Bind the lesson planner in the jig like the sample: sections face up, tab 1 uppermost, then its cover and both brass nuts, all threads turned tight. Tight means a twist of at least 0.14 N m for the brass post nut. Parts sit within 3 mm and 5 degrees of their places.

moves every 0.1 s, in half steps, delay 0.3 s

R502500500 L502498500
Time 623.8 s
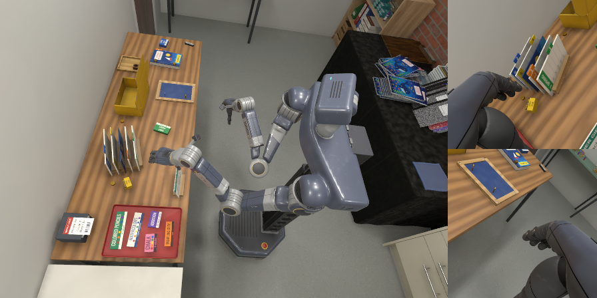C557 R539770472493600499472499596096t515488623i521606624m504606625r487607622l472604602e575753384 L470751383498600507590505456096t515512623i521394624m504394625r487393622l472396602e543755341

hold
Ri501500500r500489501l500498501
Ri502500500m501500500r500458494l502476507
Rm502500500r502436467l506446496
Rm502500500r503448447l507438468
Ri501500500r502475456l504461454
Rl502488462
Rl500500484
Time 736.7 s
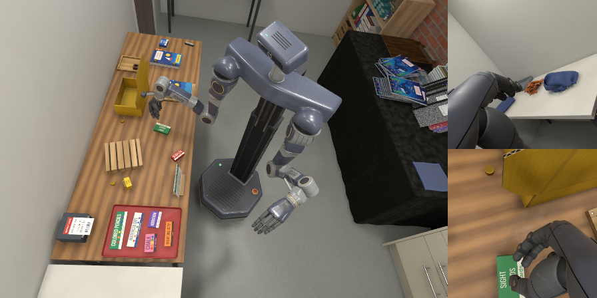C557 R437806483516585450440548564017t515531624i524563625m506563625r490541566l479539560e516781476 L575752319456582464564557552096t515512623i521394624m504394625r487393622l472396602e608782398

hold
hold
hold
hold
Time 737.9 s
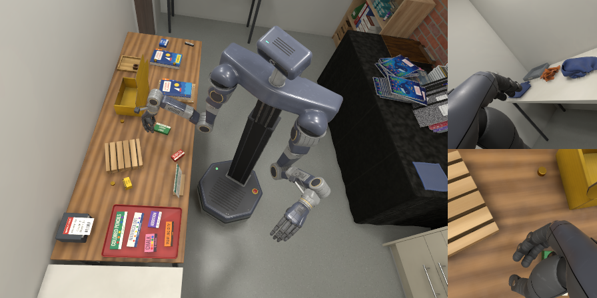C557 R434806461521585452433548557017t515531624i524563625m506563625r490541566l479539560e512781464 L589751315460582459557557558096t515512623i521394624m504394625r487393622l472396602e613782397

R428510513531472508500
R420512521535470509500
R419512529537468509500
R422512536539468510500
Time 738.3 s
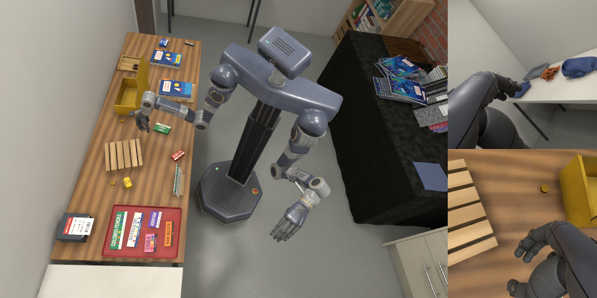C557 R424808463524591467425539554033t515523624i524571625m506571625r490541566l479539560e505780466 L589752315460582459557557559096t515512623i521394624m504394625r487393622l472396602e613782397

R426514545539468510500e461478521
R429516551537468509500
R435516561535468511500
R441514562535468511500
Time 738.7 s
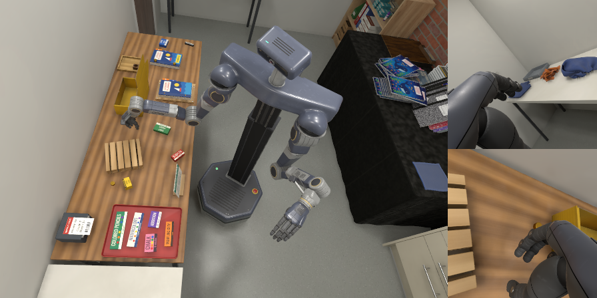C557 R407811470523597499412521543034t515523624i524571625m506572625r490541566l479539560e494775469 L588751315460582459557557558096t515512623i521394624m504394625r487393622l472396602e613782397

R452512558531474508500
R462510550525478507500
R473508535517484505500
R483504523511490504500
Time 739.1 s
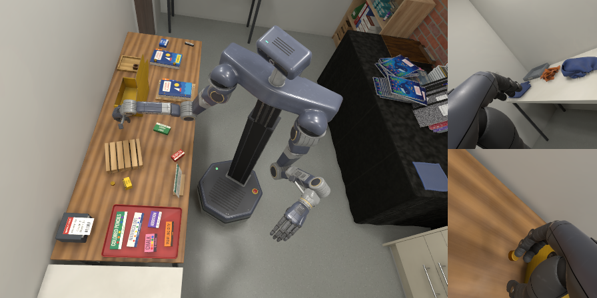C557 R391814483514594530403506524034t515523624i524571625m506572625r490541566l479539560e487771473 L588751315460582459557557558096t515512623i521394624m504394625r487393622l472396602e613782397

R494500511
hold
R502498500
hold
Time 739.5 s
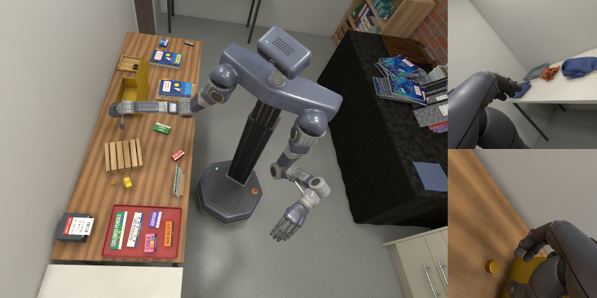C557 R384816491506589544401501512034t515523624i524571625m506572625r490541566l479539560e485769475 L588751315460582459557557558096t515512623i521394624m504394625r487393622l472396602e613782397

R502502500
R502516500
R502530502
R504538503 L502500500
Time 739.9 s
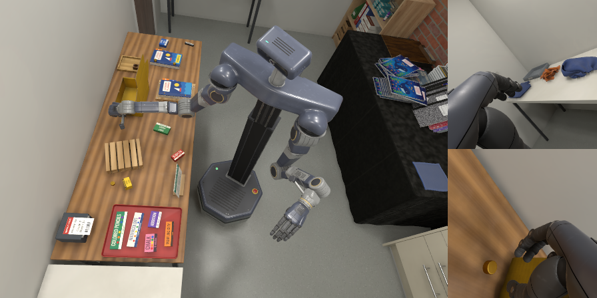C557 R384816492506589545401500512034t515523624i524571625m506572625r490541566l479539560e485769475 L588751315460582459557557558096t515512623i521394624m504394625r487393622l472396602e613782397

R502536500
R502530500
R502524500
R502520500
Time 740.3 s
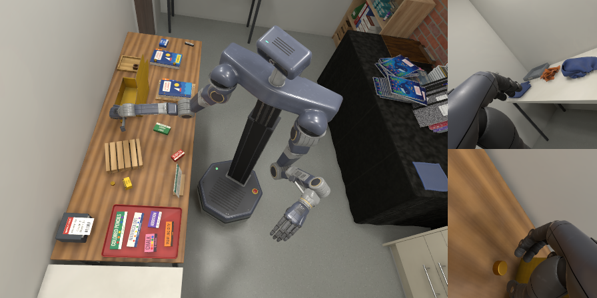C557 R384823492506589545401500512034t515523624i524571625m506572625r490541566l479539560e485769474 L588751315460582459557557558096t515512623i521394624m504394625r487393622l472396602e613782397

R502516500
R504510501
hold
Ri501502501
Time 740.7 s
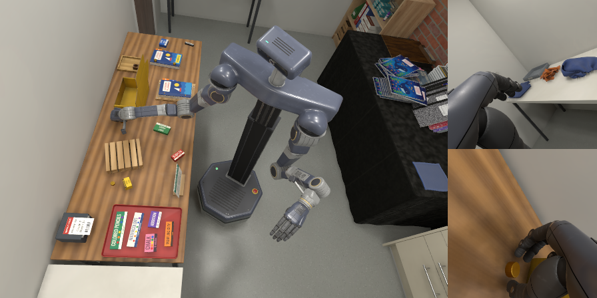C557 R383828492505589545401500512033t515523624i523570625m506572625r490541566l479539560e484768474 L588751315460582459557557558096t515512623i521394624m504394625r487393622l472396602e613782397

hold
Rt500505500i501498501m500497500
Rt500512500i501490500m500489500
Ri501490500m500489500
Rt500504500i501494500m500495500
Rm500499500
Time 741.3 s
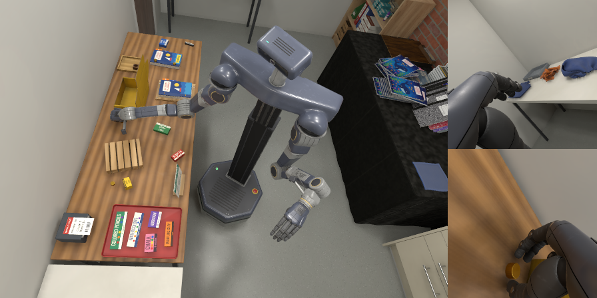C557 R383828492504589545401499512032t515523624i523569625m506571625r490541566l479539560e484768473 L589752315460582459557557559096t515512623i521394624m504394625r487393622l472396602e613782397

Rt501505498i499496498m500499499r500500499l500500499
Rt501512497i499493498m500496499r500500497l500500497
Rt502515495i499491497m500495497l501500497
Rt502512496m500496498r500500497
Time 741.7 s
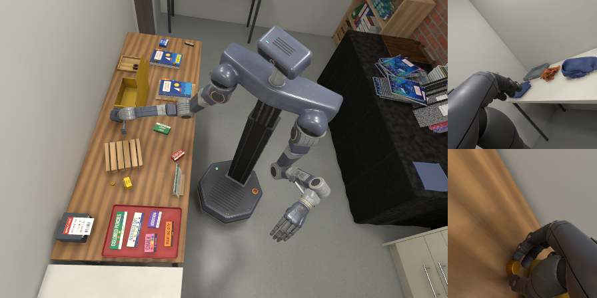C557 R383828492504589545401499512018t515531625i524564626m506562625r490541566l479539560e483768473 L588752315460582459557557558096t515512623i521394624m504394625r487393622l472396602e613782397

Rm500497499r500500497l501501497
hold
Rt502509498r500500497
Rt502503500i499493499m500499500r500500497l500500498
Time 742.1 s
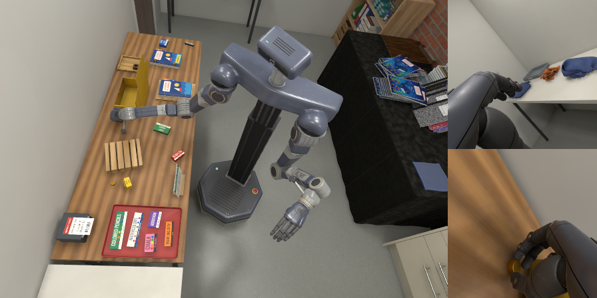C557 R383828492504589545401499512012t514535623i524565626m506560624r490540563l479539557e484768473 L589752315460582459557557558096t515512623i521394624m504394625r487393622l472396602e613782397

R506510501
R502510492r499501499l500501500
R494510480
R489510473t504506498i500494498m500501500r499501501l500500501
R487510471t505509497m500501500
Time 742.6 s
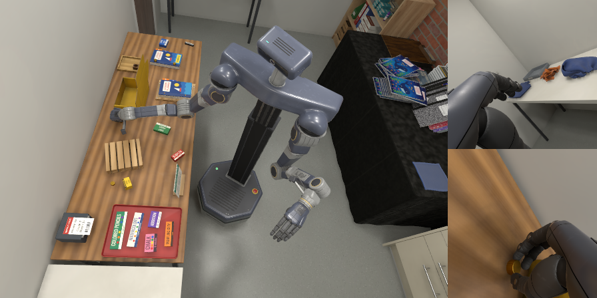C557 R383828492504589545401499512013t514533624i523564626m506559624r491540559l479540553e483768473 L589752315460582459557557558096t515512623i521394624m504394625r487393622l472396602e613782397

R487510473
R488510475
R495508485
R501508494
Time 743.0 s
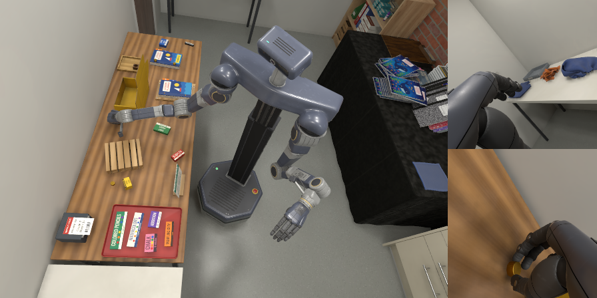C557 R379828486505589545401500512013t513532624i523561625m506559624r490541560l478540554e479766471 L589752315460582459557557558096t515512623i521394624m504394625r487393622l472396602e613782397

Rt506508498m500499500r500501499l500501499
hold
Rt505506499i499497500r500500499
Rt501502500i500499500r500499500l500499500
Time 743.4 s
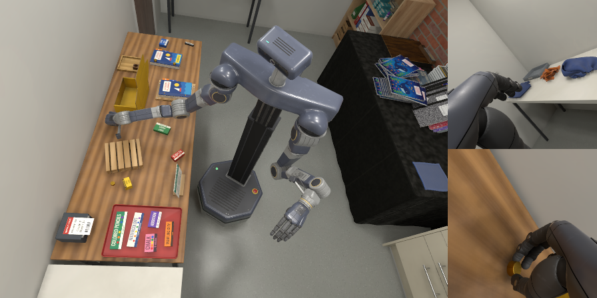C557 R378828484505589545401500512013t513533624i524562625m506559624r490541560l478540554e477764469 L589752315460582459557557558096t515512623i521394624m504394625r487393622l472396602e613782397

Rt500499500i500501500m500501500r500499501l500499501
Rt500498500i500503500m500503500
Rt500497499i500504500m500505500
Rt500497499i501506500m500506500
Rt501493500i501511501m500508501r500500502l501500502
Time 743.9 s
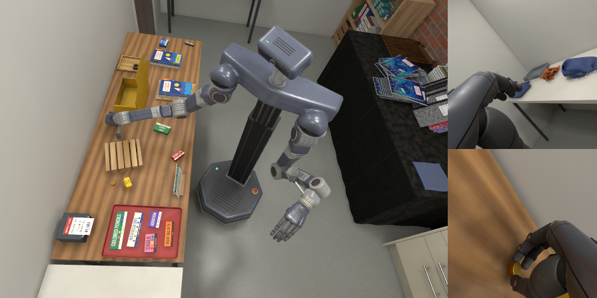C557 R378828484505589545401500512014t513531624i523561625m506559624r490541559l478540554e477764469 L589752315460582459557557558096t515512623i521394624m504394625r487393622l472396602e613782397

Rt502494501i501513501m500507501r500501503
Ri501514502m500505501r500500503
R504506501i502513502m500503501l500500502
R504504501i502511502r500500502
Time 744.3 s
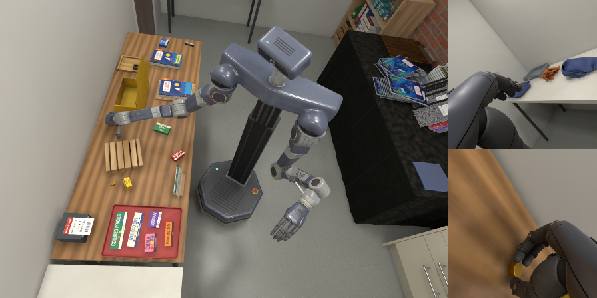C557 R378829484505589545401500512022t513527623i523563624m506566624r490541560l478540555e477764469 L589751315460582459557557558096t515512623i521394624m504394625r487393622l472396602e613782397

R504494503i502511502r500500502l500500502
R504484503498502500500r500500502
R502484502493510503500i501502500
R501488504489518506500i500494500r500499501l501499501
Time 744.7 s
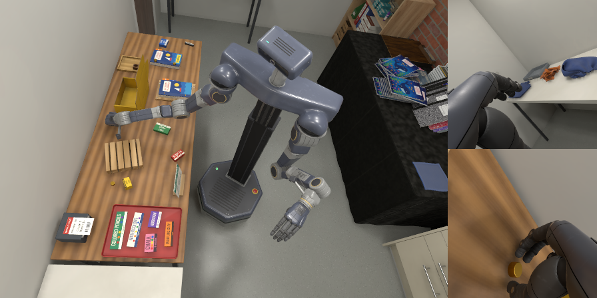C557 R378828483505589545401499512034t514522624i523572625m506571625r490541563l478540557e477765469 L589752315460582459557557558096t515512623i521394624m504394625r487393622l472396602e613782397

R501492504484526509500i499492499r500499501e491494502
R503492505480534510500
R503492507477538512500
R503494505475540512500
